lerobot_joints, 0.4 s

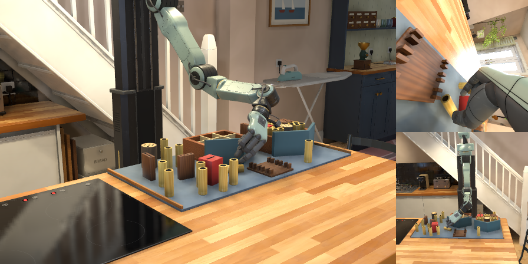R joints 0 33 56 -51 -79 27, 699 -183 999, -37 -52 -77, 81 -58 0, 26, tips 19 25 149, 20 88 150, 8 52 89, -13 48 80. Torso joints 831. Base. Camera 1713 -1405 1494, -69 68 -25, 71 71 0
{"j1.pos": 0.3, "j2.pos": 33.3, "j3.pos": 56.5, "j4.pos": -51.4, "j5.pos": -78.7, "j6.pos": 27.2, "grip.pos": 23, "thumb_x.pos": 19.0, "thumb_y.pos": 24.9, "thumb_z.pos": 148.5, "index_x.pos": 19.6, "index_y.pos": 88.0, "index_z.pos": 150.2, "middle_x.pos": 7.8, "middle_y.pos": 52.0, "middle_z.pos": 89.0, "ring_x.pos": -13.5, "ring_y.pos": 48.4, "ring_z.pos": 80.1, "t1.pos": 830.6, "forward.pos": 0.0, "left.pos": 0.0, "turn_left.pos": 0.0}

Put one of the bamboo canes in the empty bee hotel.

{"j1.pos": 0.3, "j2.pos": 33.2, "j3.pos": 52.9, "j4.pos": -52.0, "j5.pos": -75.4, "j6.pos": 29.3, "grip.pos": 18, "thumb_x.pos": 20.0, "thumb_y.pos": 29.0, "thumb_z.pos": 148.0, "index_x.pos": 20.1, "index_y.pos": 82.8, "index_z.pos": 149.7, "middle_x.pos": 7.5, "middle_y.pos": 52.1, "middle_z.pos": 89.0, "ring_x.pos": -13.5, "ring_y.pos": 48.4, "ring_z.pos": 78.1, "t1.pos": 830.6, "forward.pos": 0.1, "left.pos": 0.0, "turn_left.pos": 0.0}
